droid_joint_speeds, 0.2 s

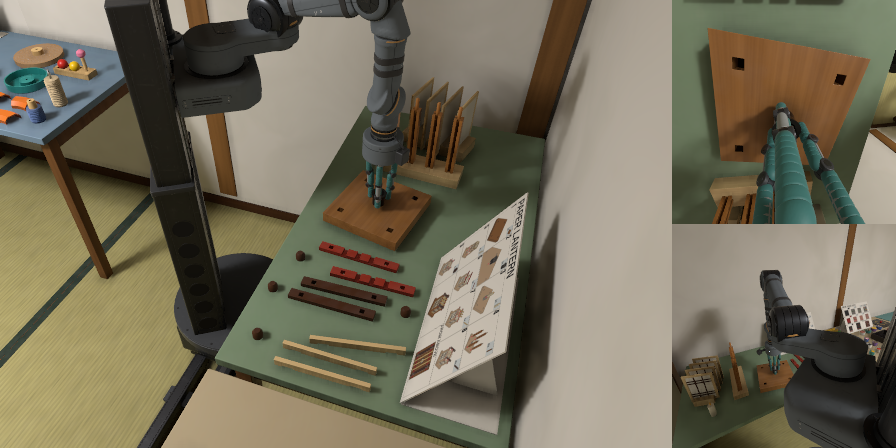R joints -7 53 63 116 39 0 -2, 428 -207 62, 0 0 -100, -100 -10 0, 38. Torso joints 856. Base. Camera 46 -1245 999, 18 70 -69, 97 -24 0

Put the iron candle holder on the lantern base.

[-0.05, 0.08, 0.01, -0.04, 0.98, 0.06, 1.05, 0.77, 0.000, 0.000, 0.000, 0.00]
